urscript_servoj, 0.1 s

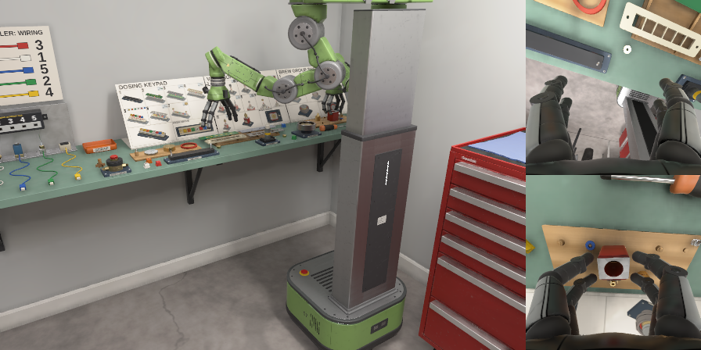R joints 14 -3 49 67 120 148 11, 501 -303 912, 0 0 -100, -9 100 0, 54, tips 18 -35 147, 18 35 147, -18 34 146, -18 -34 147. L joints 40 -33 90 60 70 -159 137, 356 428 988, -1 0 -100, 29 -96 0, 126, tips 18 74 147, 18 -74 147, -18 -74 147, -18 74 147. Torso joints 752. Base. Camera -1139 1103 1407, 80 -47 -38, -51 -86 -1
servoj([0.2468, -0.0530, 0.8584, 1.1607, 2.0937, 2.5801, 0.1833]) # right
rq_move(146) # right
set_thumb([0.018, -0.035, 0.147]) # right
set_index([0.018, 0.035, 0.147]) # right
set_middle([-0.018, 0.034, 0.146]) # right
set_ring([-0.018, -0.034, 0.147]) # right
servoj([0.6951, -0.5707, 1.5644, 1.0420, 1.2137, -2.7769, 2.3876]) # left
rq_move(0) # left
set_thumb([0.018, 0.074, 0.147]) # left
set_index([0.018, -0.074, 0.147]) # left
set_middle([-0.018, -0.074, 0.147]) # left
set_ring([-0.018, 0.074, 0.147]) # left
set_torso([0.752])
set_base([0.000, 0.000, 0.0000])

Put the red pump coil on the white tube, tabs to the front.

servoj([0.2461, -0.0464, 0.8203, 1.1789, 2.1217, 2.5444, 0.2127]) # right
rq_move(153) # right
set_thumb([0.018, -0.032, 0.147]) # right
set_index([0.018, 0.032, 0.147]) # right
set_middle([-0.018, 0.031, 0.146]) # right
set_ring([-0.018, -0.032, 0.147]) # right
